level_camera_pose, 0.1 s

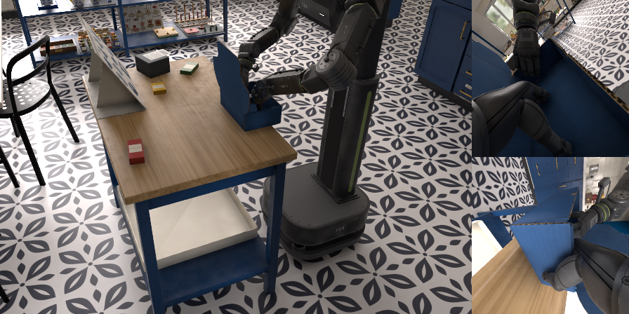R -9 841 1590, -61 77 -20, 31 1 -95, 4, tips 13 33 102, 17 49 103, 3 50 104, -11 52 101, -24 52 91. L 67 858 1459, -4 100 1, 54 3 -84, 81, tips 12 9 103, 18 -89 104, 3 -88 105, -11 -90 102, -24 -88 86. Base. Camera 1651, 0 59 81, 100 0 0
R498710647439577480531501405004t500500500i500500500m500500500r500500500l500500500 L517714615496600501554503416081t500500500i500500500m500500500r500500500l500500500 B500500500

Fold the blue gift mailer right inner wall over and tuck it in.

R498710647440577478532499405000t504529483i500490496m500491496r500497499l500498500 L517716614497600501555502416081t502497501m499499501
